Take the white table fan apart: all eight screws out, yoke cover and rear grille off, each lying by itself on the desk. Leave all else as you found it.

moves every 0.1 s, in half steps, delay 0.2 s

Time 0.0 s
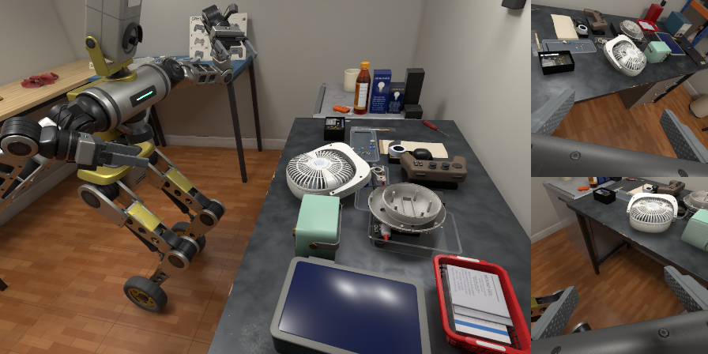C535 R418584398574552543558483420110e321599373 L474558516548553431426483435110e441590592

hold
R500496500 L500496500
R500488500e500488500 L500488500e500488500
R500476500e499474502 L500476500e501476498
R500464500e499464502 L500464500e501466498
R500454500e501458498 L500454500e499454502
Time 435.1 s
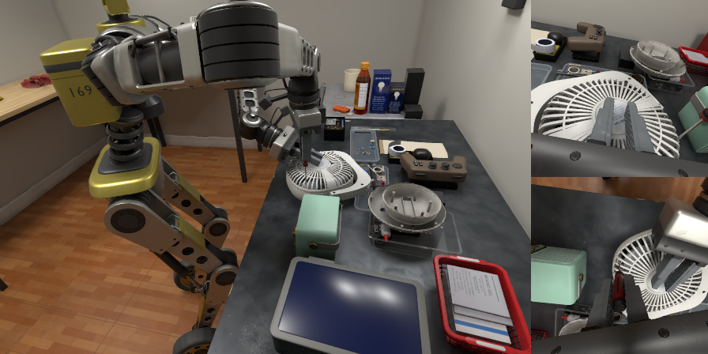C535 R515594401502600500479500598014e491518337 L528609419585538464462500408016e471562505

R500502500500482503500
R502500501499570502500
R503498500500612503500e500494503
R503498500502620501500
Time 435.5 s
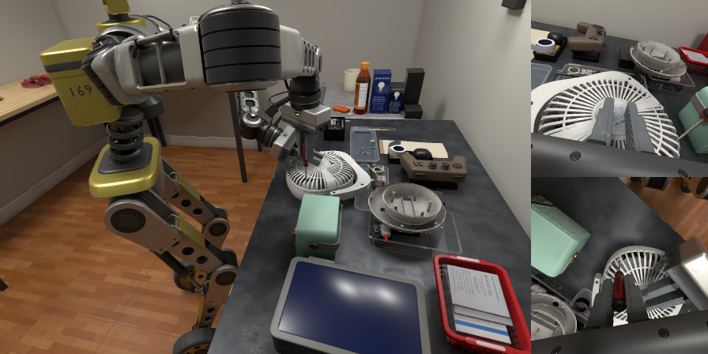C535 R515594402501600500446500584014e491518337 L528609419585538465462500408016e471562505

R501500498500622500500
R500502500500622500500e500494503
R501502498500620500500
R502500501500620500500
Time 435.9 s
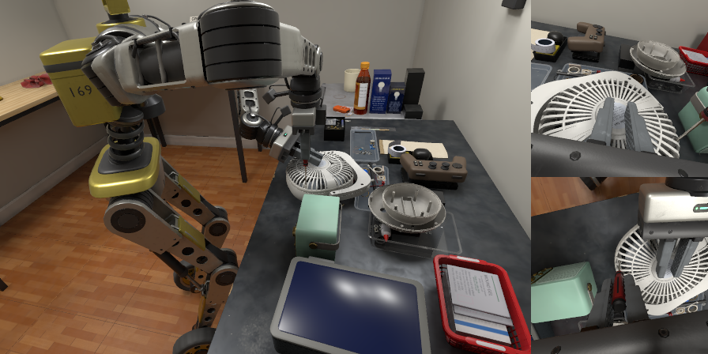C535 R515594401500600500531500595014e491518337 L528609419585538464462500408016e471562505

R500500500500622500500e500498500
R500502500500622500500
R500502500500620500500e498492499
R501502498502620501500
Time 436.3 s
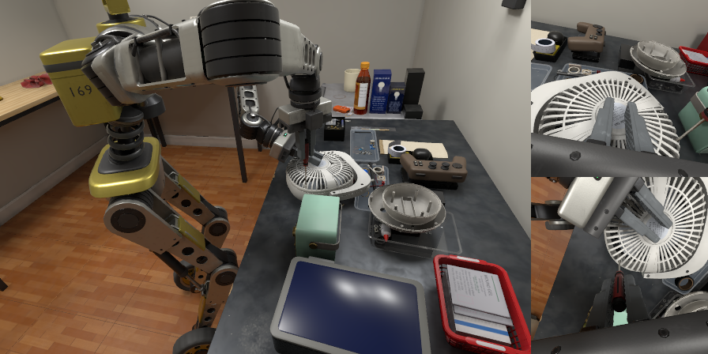C535 R515594401500600500594500535014e491517337 L528609419585538465462500408016e471562505

R503500500500622500500
R502500501500622500500e500492503
R502500501500620500500
R502500501500620500500
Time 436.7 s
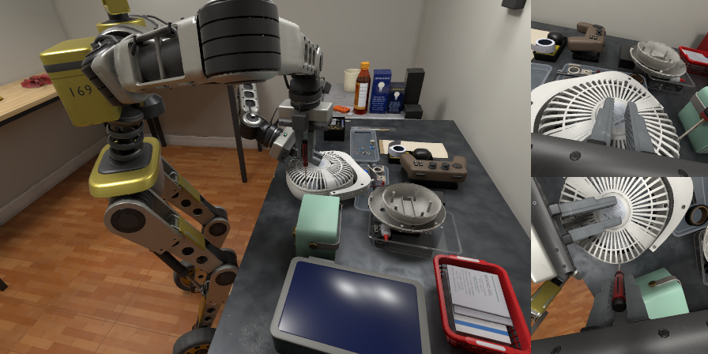C535 R515594401500600500586500449014e491516337 L528609419585538465462500408016e471562505

R500502500500622500500e499490502
R500502500500622500500
R502500501500622500500
R503502500500622500500
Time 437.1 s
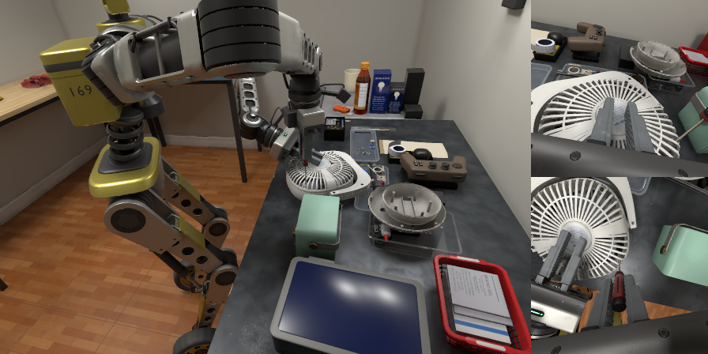C535 R515594401500600500525500403014e491515338 L528609419585538465462500408016e471562505

R503502500500620500500
R502502501502620501500
R502502501502622501500
R501504498500614500500
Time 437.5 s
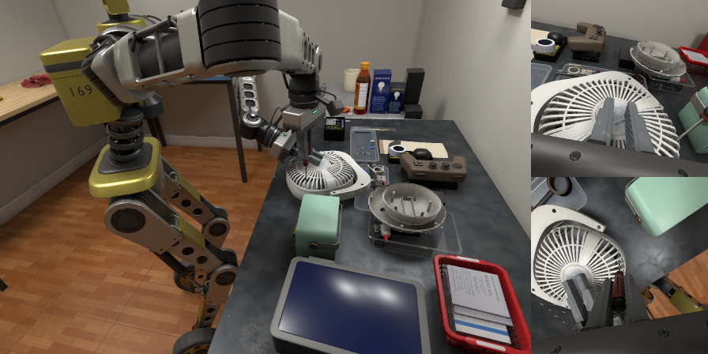C535 R515594402500600500431500427014e491514338 L528609419585538465462500408016e471562505

R500508497500572500500
R497512498
R497512498499504502500
hold
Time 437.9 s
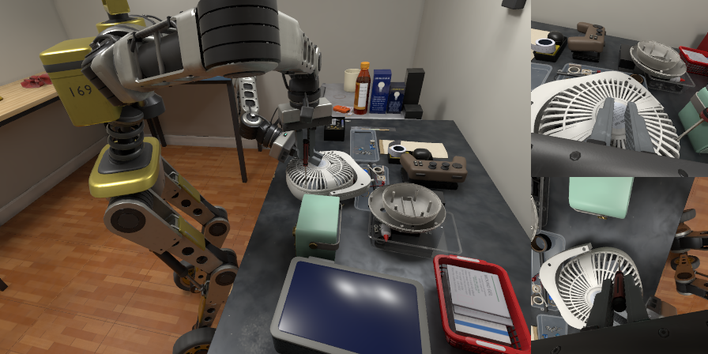C535 R515594402501600500401501484014e491514338 L528609419585538465462500408016e471562505

hold
R500506497
R502500497
hold
R503502500499492502500
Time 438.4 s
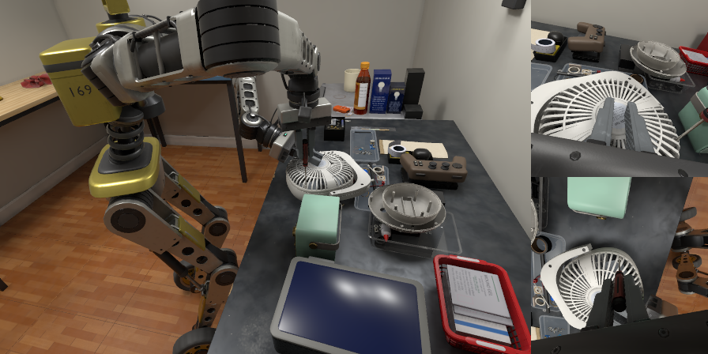C535 R515594402501600500401501485014e491514338 L528609419585538465462500408016e471562505

R500506500500452500500
R497510500500410500500
R496510499500388500500
R498510499502392501500
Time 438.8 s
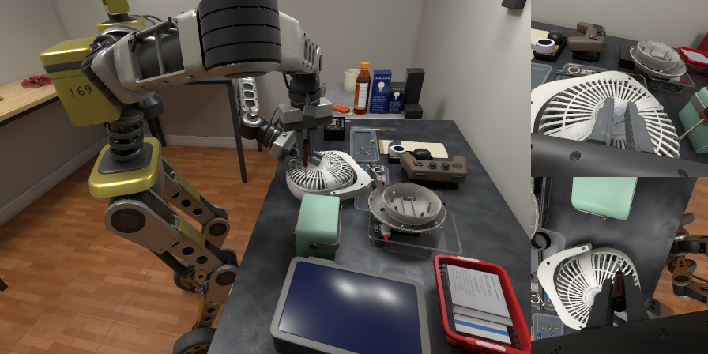C535 R515594401500600500404500471014e491515338 L528609419585538465462500408016e471562505

R498510499500430503500
hold
hold
hold
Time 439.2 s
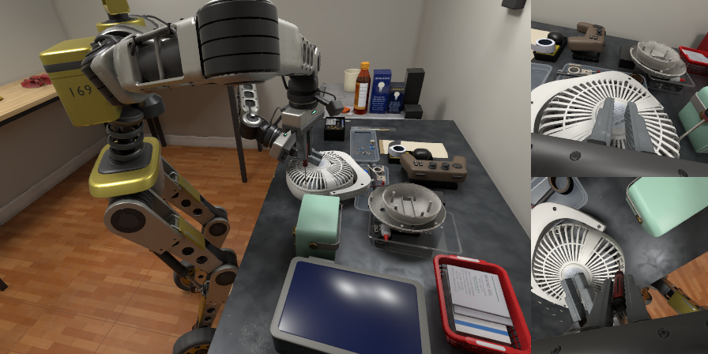C535 R515594401501600500444500417014e491517337 L528609419585538465462500408016e471562505

R503504500
R504500501
hold
R502502501500492500500
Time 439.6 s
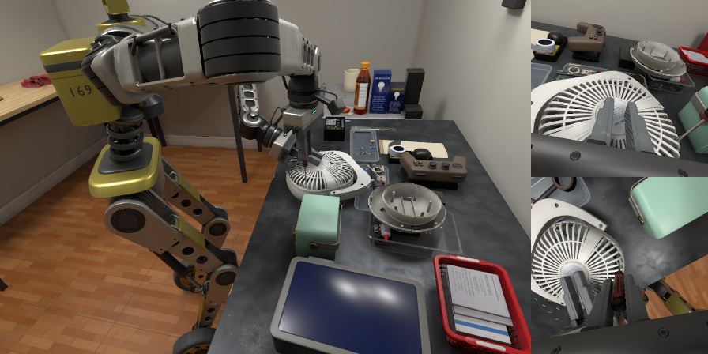C535 R515594401500600500446500416014e491517337 L528609419585538465462500408016e471562505

R498506499500452500500e500496503
R497510498500410500500
R497510498500390500500
R497510498500392503500
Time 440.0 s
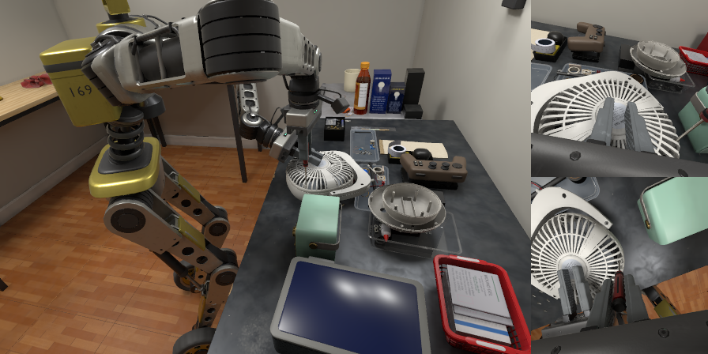C535 R515594402501600500467500405014e491516338 L528609419585538465462500408016e471562505

R500510497500432503500
R498510499500474503500
hold
hold
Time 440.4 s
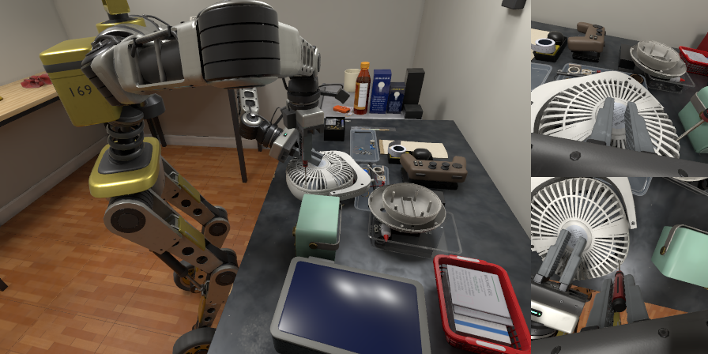C535 R515594401501600500527500404014e491517337 L528609419585538465462500408016e471562505

R498510499500456503500e500498500
R498510499500410503500e500500500
R498510499499392502500e502504501
R498510499499390502500e502506501
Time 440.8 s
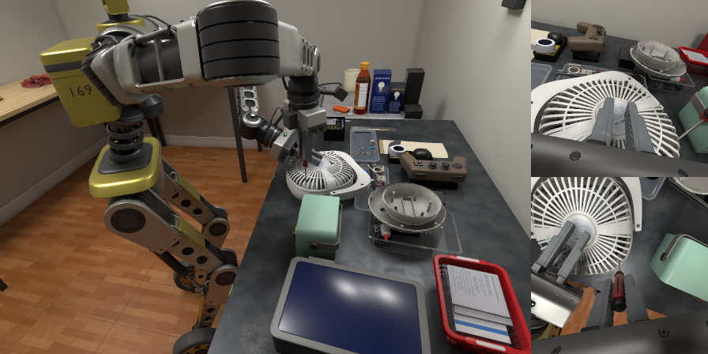C535 R515594401501600500548500412014e491517337 L528609419585538465462500408016e471562505

R500510497499388504500e501506498
R500510497499388504500e501508498
R498510499500388503500e500506497
R498510499499388502500e502506501
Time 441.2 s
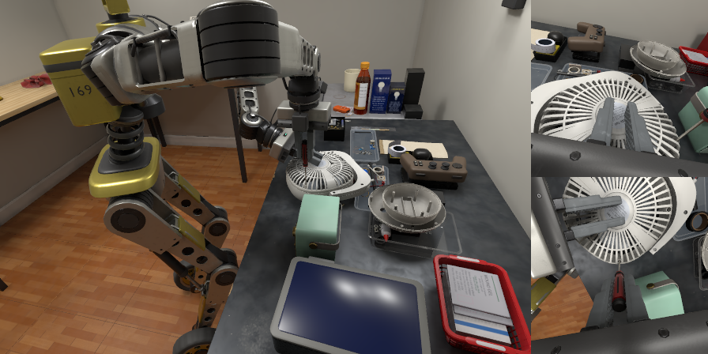C535 R515594401501600500594499465014e491517337 L528609419585538465462500408016e471562505

R498510499499388502500e502506501
R498510499499388504500e501508498
R498510499499390504500e501508498
R498510499500390503500e502508501
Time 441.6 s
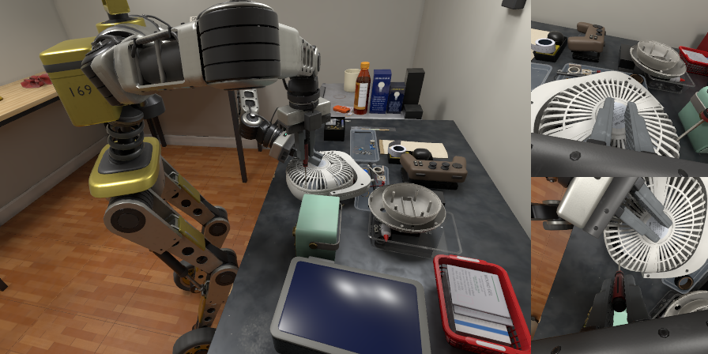C535 R515594401502600500584499554014e491518337 L528609419585538465462500408016e471562505

R498510499500388503500e500506497
R498510499499388502500e502504501
R498510499498388503500e504504505
R498510499498388503500e503508502
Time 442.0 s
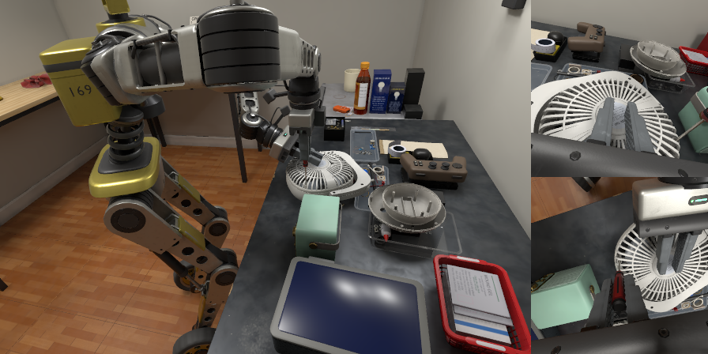C535 R515594401501600500519499598014e491519336 L528609419585538465462500408016e471562505

R498508499499388504500e502506501
R500506500500404503500e502502504
R500502500500484503500
R503500500500570503500
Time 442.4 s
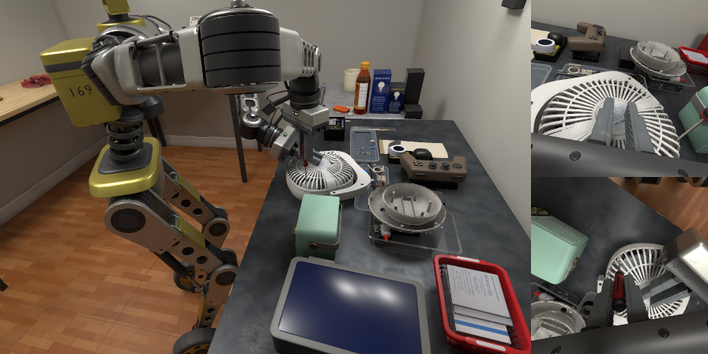C535 R515594401501600500442500581014e491519336 L528609419585538464462500408016e471562505

R503498500500612503500
R503498500500620500500e500494503
R503500500500622500500
R503500500500622500500
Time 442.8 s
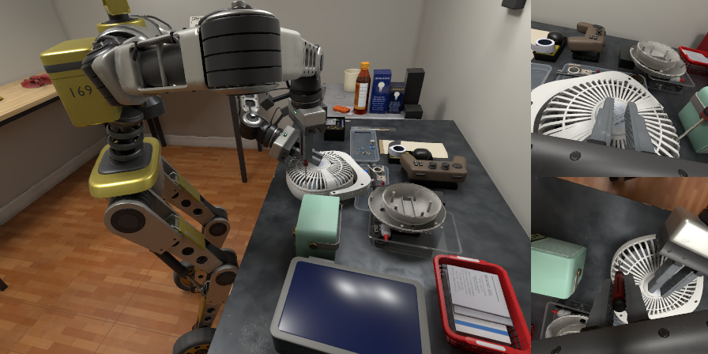C535 R516594401500600500487500599014e491519336 L528609419585538464462500408016e471562505

R501502498500620500500e500494503
R500502500500620500500
R500500500500622500500
R500500500500622500500e500498500
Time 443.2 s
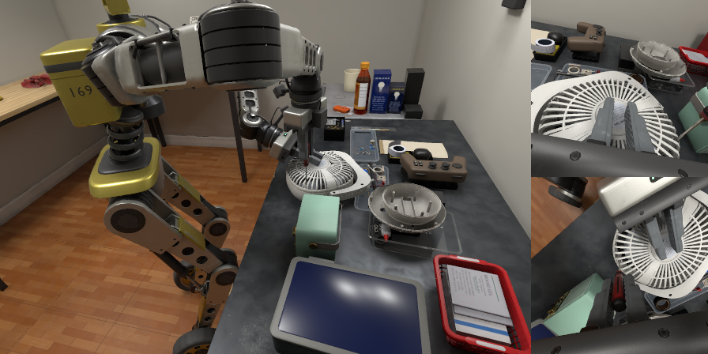C535 R516594401500600500569500572014e491518337 L528609419585538465462500408016e471562505

R501502498500620500500
R502502501500620500500e500492503
R502502501500622500500
R502500501501622498500
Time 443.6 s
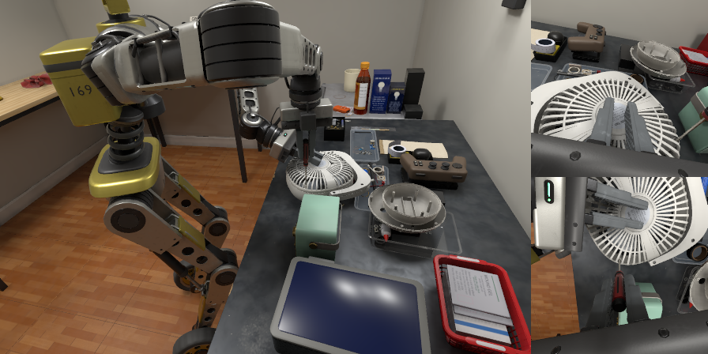C535 R515594401500600500600500491014e491518337 L528609419585538465462500408016e471562505

R500500500500622500500e498494499
R500502500500620500500
R502502501500620500500
R502502501500622500500e500492503
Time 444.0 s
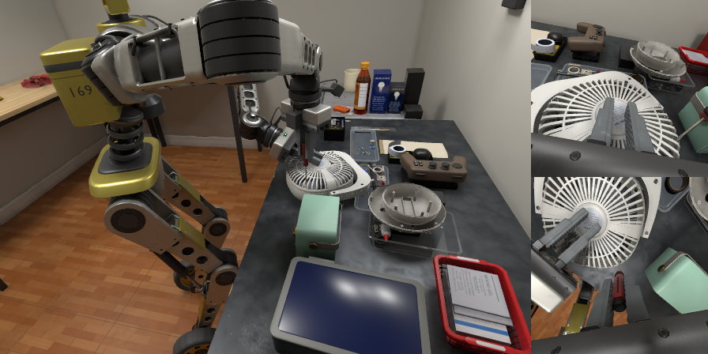C535 R515594401500600500555500416014e491516337 L528609419585538465462500408016e471562505

R502500501502622501500
R502500501500622500500
R501502498500622500500e500494503
R501502498500620500500
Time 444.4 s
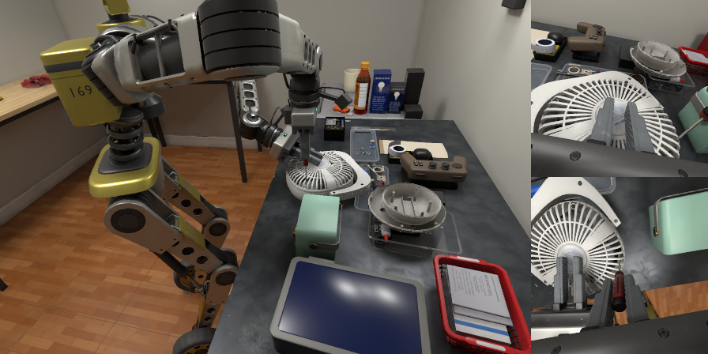C535 R515594402500600500469500405014e491515338 L528609419585538464462500408016e471562505

R502502501500620500500
R500504500500612500500e500494503
R498508499502572501500
R497510498
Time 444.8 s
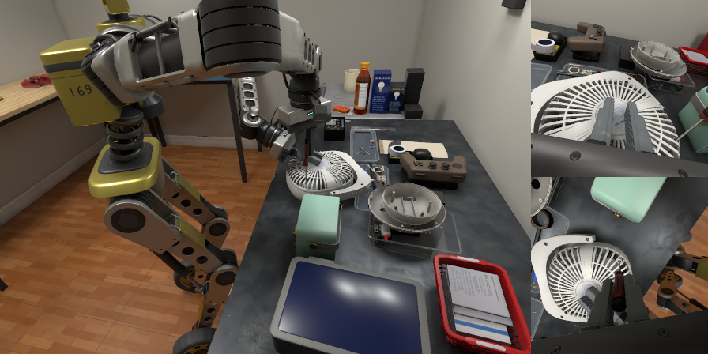C535 R515594402500600500407500464014e491514338 L528609419585538465462500408016e471562505

hold
R498510499500500503500
hold
hold
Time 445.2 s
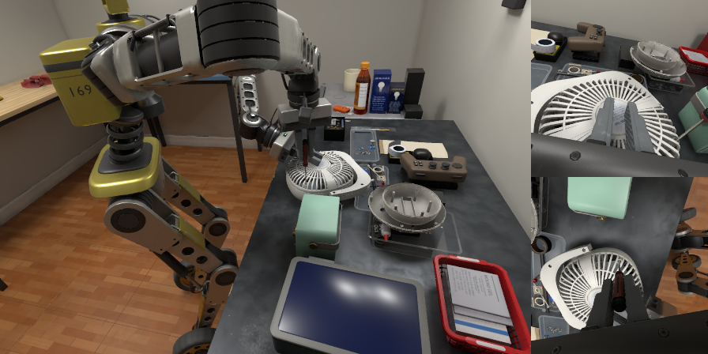C535 R515594402501600500401501485014e491514338 L528609419585538465462500408016e471562505

R498510499499450502500
R497510498499400502500
R497510498499378502500e500506497
R497510498498376503500e502504501
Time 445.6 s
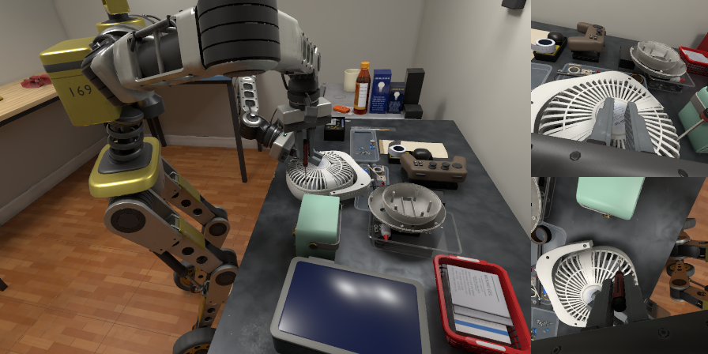C535 R515594402501600500407501462014e491514338 L528609419585538465462500408016e471562505

R498510499498376503500e503506502
R500510497499376504500e501508498
R498510496500376503500e500508497
R497510498499376502500e501510498
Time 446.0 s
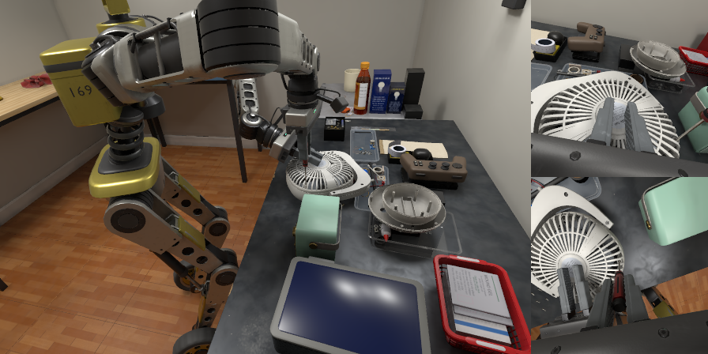C535 R515594402501600500471500404014e491515338 L528609419585538465462500408016e471562505

R498510499499376502500e501506498
R498510499498376503500
R500510497499376504500
R500510497500376503500
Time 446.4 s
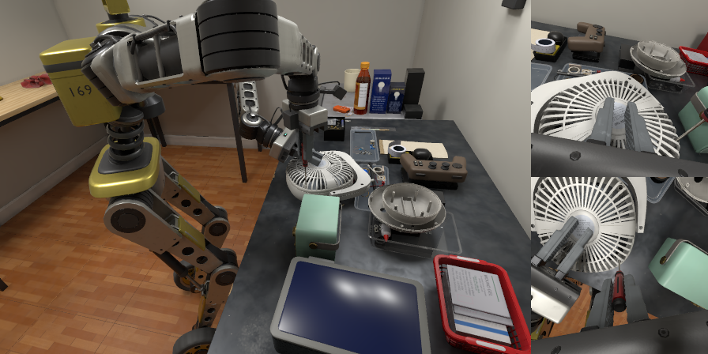C535 R515594401501600500557499418014e491516337 L528609419585538465462500408016e471562505

R498510499500376503500e500504497
R498510499499376502500e502502501
R498510499499376502500e502506501
R498510499500376503500e500506497
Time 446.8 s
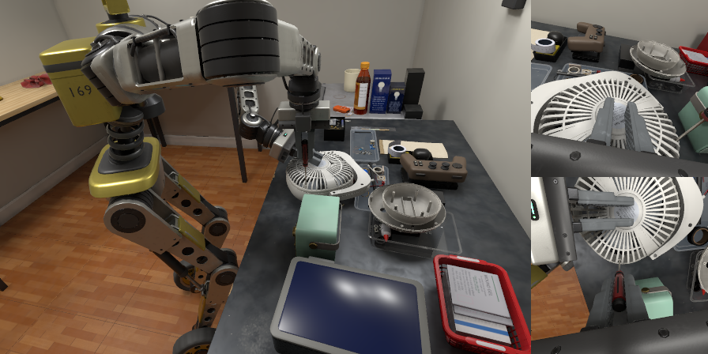C535 R515594401501600500600499493014e491517337 L528609419585538465462500408016e471562505

R498510499499376504500
R498510499498374503500
R498510499499374502500
R498512499500376503500e502506501
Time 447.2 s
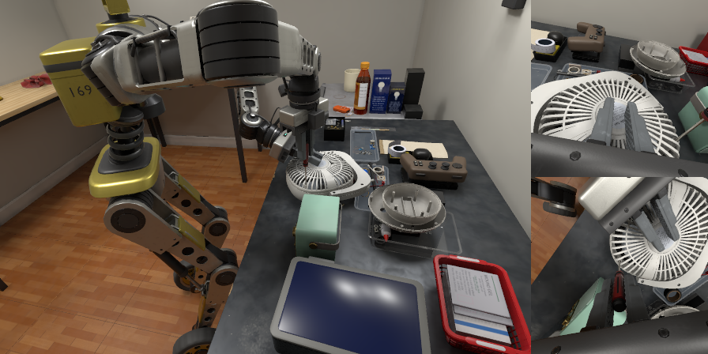C535 R515594401501600500568499573014e491517337 L528609419585538465462500408016e471562505

R498512499499376504500e502500501
R498510499498376503500
R498508499498376503500
R500506500499392502500
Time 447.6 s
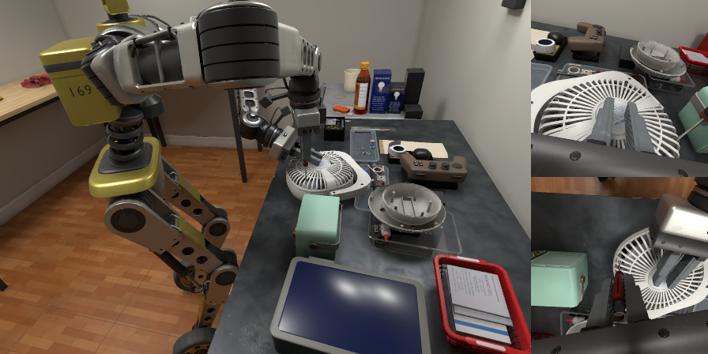C535 R515594401501600500485500599014e491518337 L528609419585538465462500408016e471562505

R502502501500476503500e502498504
R503500500500566503500
R503498500500610503500
R503498500500618500500e500496500
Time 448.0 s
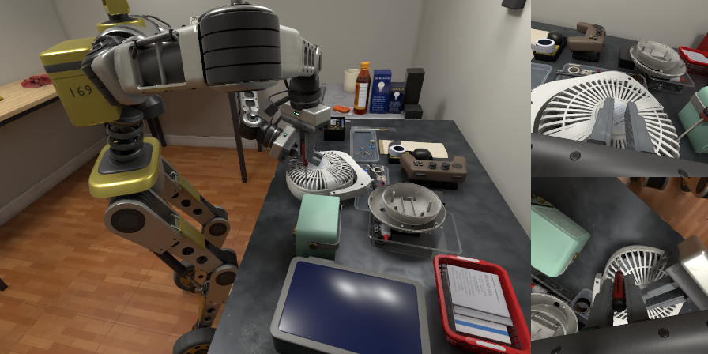C535 R515594402500600500447500585014e491518337 L528609419585538464462500408016e471562505

R503500500500620500500
R500502500500622500500e500494503
R501502498500622500500
R501500498500620500500
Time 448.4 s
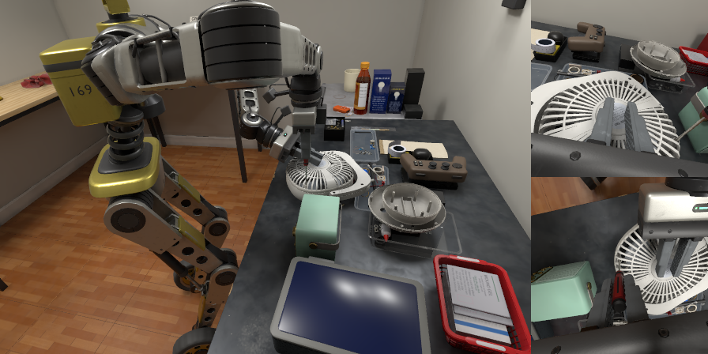C535 R516593402500600500531500595014e491518337 L528609419585538465462500408016e471562505

R500500500502620501500e499494502
R500502500502622501500
R502502501500622500500
R502502501500622500500e500494503
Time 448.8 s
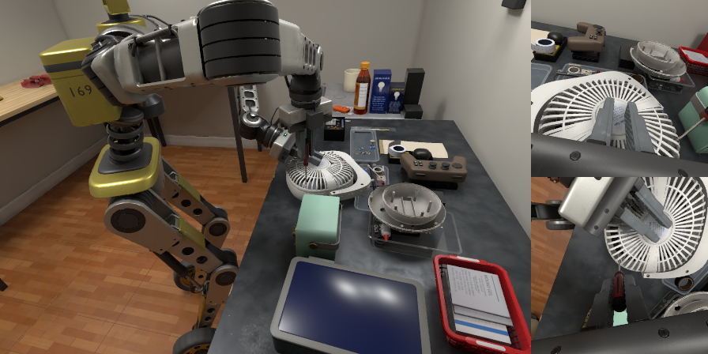C535 R515593401500600500594500535014e491517337 L528609419585538464462500408016e471562505

R500500500500620500500
R500500500500620500500
R501502498500622500500e500494503
R502502501500622500500
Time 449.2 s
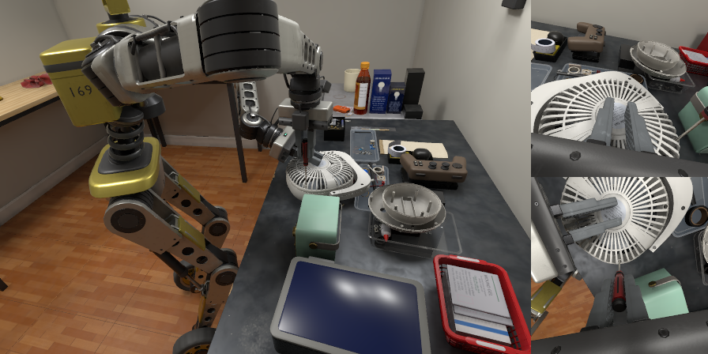C535 R515593401500600500591500459014e491516337 L528609419585538464462500408016e471562505

R502500501500620500500
R502500501500620500500e500494503
R503502500500622500500
R502502501500622500500
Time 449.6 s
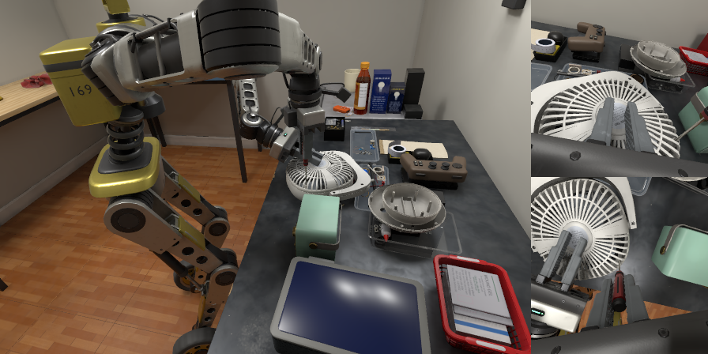C535 R515593402500600500514500401014e491515338 L528609419585538465462500408016e471562505

R500502500502622501500e499492504
R500500500502622501500e498498499
R501502498499620502500e501512496
R501506498499612502500
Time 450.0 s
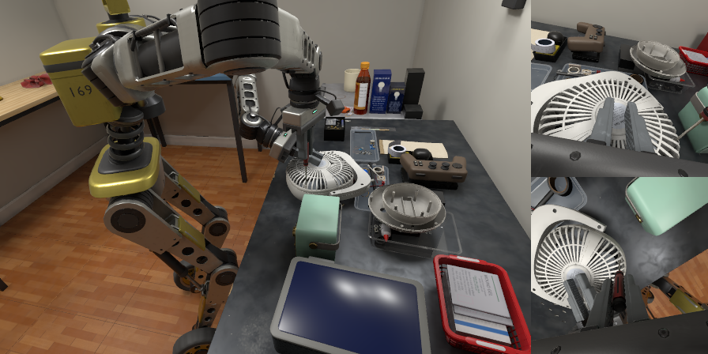C535 R515593402501600500431501428014e491514338 L528609419585538464461500408016e471562505

R498508499500572500500
R497510498500528500500
R497510498
hold
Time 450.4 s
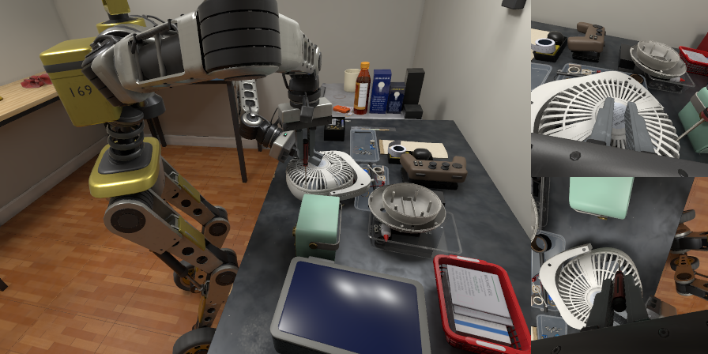C535 R515594402501600500401501484014e491515338 L528609419585538465462500408016e471562505

hold
R498512499500448503500
R498512499498398503500
R498510499498380503500e503504502
R497510498500378503500e500502500
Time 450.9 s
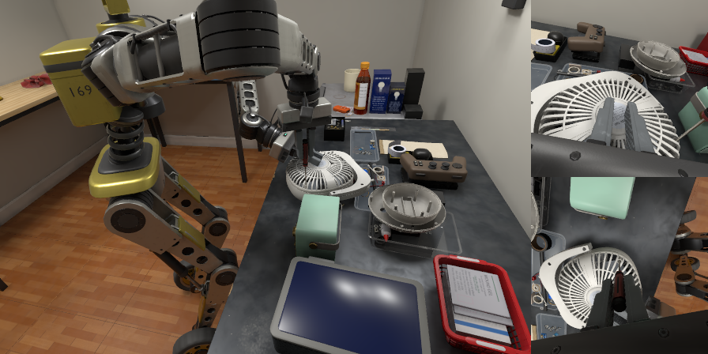C535 R515594402501600500404501472014e491516337 L528609419585538465462500408016e471562505

R497510498500376503500e500506497
R497510498499376502500e502508501
R498510499499376502500e501510498
R500510497499374504500e501508498
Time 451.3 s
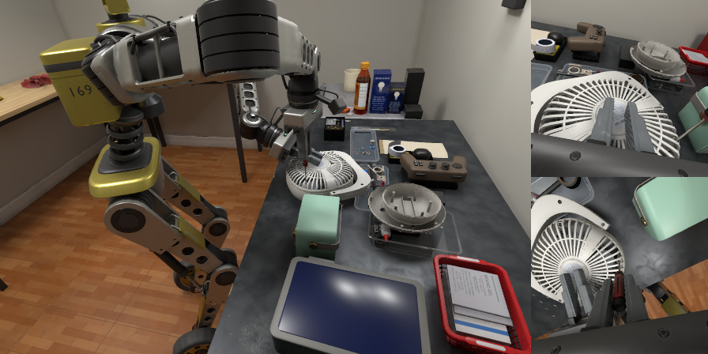C535 R515594401501600500460501408014e491516337 L528609419585538465462500408016e471562505

R500510497499374504500e502504501
R498510499499376502500
R497510498499376502500
R498510499500376503500
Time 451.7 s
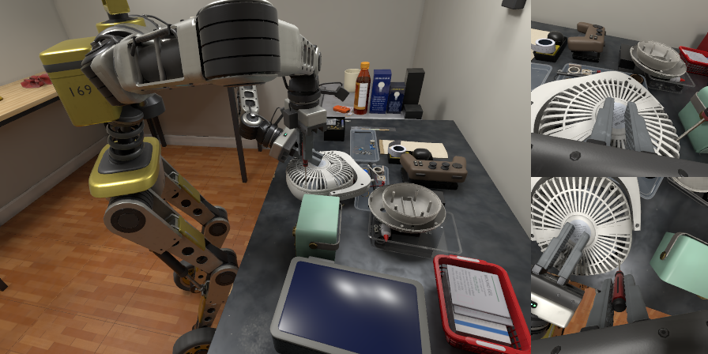C535 R515594401501600500547500412014e491517337 L528609419585538465462500408016e471562505

R498510499499376504500e501506498
R498510499498376503500e501502498
R498510499499376502500e502502504
R498512499500376503500e500502500
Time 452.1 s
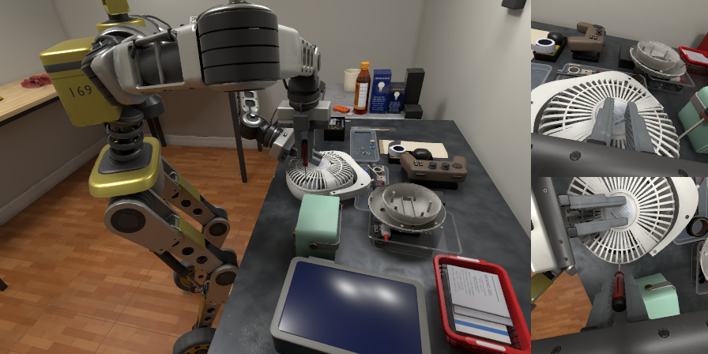C535 R515594401501600500598499482014e491518336 L528609419585538465462500408016e471562505

R498510499499376504500
R498510499498376503500
R498510499498376503500
R498510499499376504500e501506498
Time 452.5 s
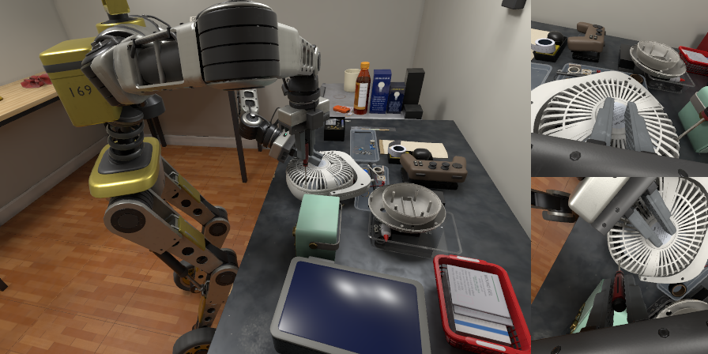C535 R515594401501600500576499565014e491518336 L528609419585538464462500408016e471562505

R498512499499376504500e502502501
R498510499499376502500e502504501
R498508499499374502500e502504501
R500506500498392503500
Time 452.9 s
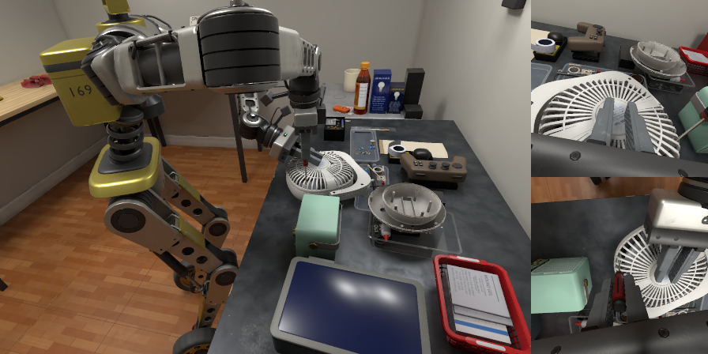C535 R515594401501600500496500600014e491519336 L528609419585538465462500408016e471562505

R503502500499476504500
R503500500500564503500
R503498500502610501500e499494502
R503498500500620500500
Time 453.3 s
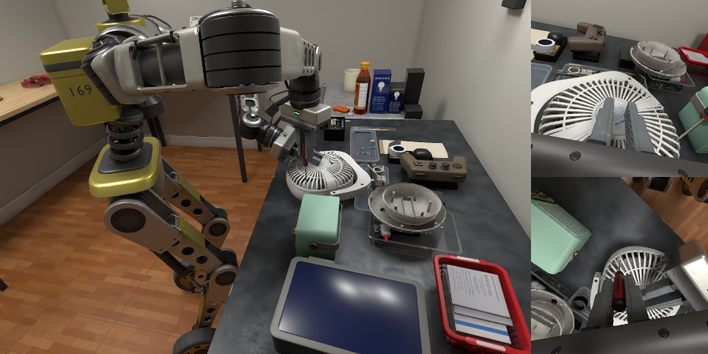C535 R516594402500600500440500580014e491519336 L528609419585538465462500408016e471562505

R503500500500620500500
R501502498500620500500e500496500
R500502500500622500500
R500500500500622500500
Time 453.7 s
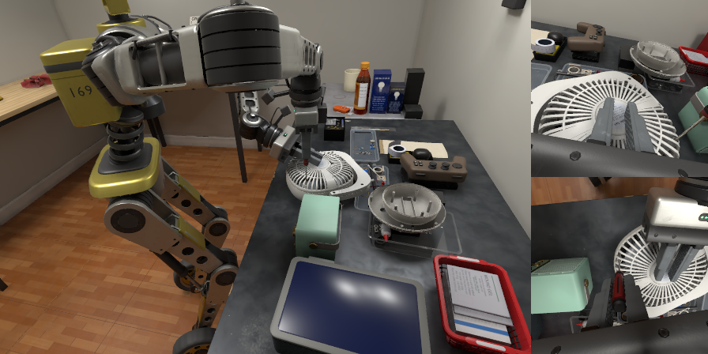C535 R516593402500600500520500598014e491519337 L528609419585538464462500408016e471562505

R500502500502620501500e499494502
R501502498502620501500
R502500501500622500500
R502500501500622500500
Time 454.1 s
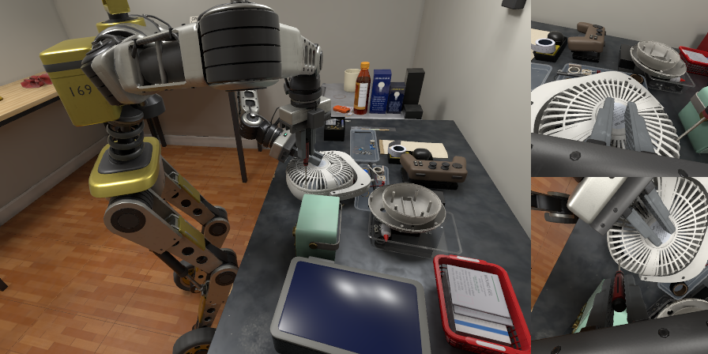C535 R515593401500600500589500545014e491518337 L528609419585538464462500408016e471562505

R500502500500620500500e500494503
R500502500500622500500
R502500501500622500500
R500500500500620500500e500494503
